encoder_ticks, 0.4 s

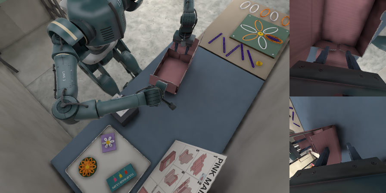R joints 86 46 -93 96 -63 61 -146, 469 -102 104, -7 59 -80, 9 -80 -60, 56. L joints 112 48 -122 114 96 -70 -22, 416 208 84, 2 0 -100, -99 -12 -2, 53. Torso joints 321. Base. Camera 614 -436 782, -27 35 -90, 83 56 -4
3031,2577,985,3142,1329,2742,391,56,3322,2592,661,3349,3145,1255,1802,53,321,0,0,2048

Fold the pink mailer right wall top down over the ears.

2987,2483,1006,3139,1317,2655,448,56,3312,2591,655,3346,3138,1263,1802,54,320,0,0,2048
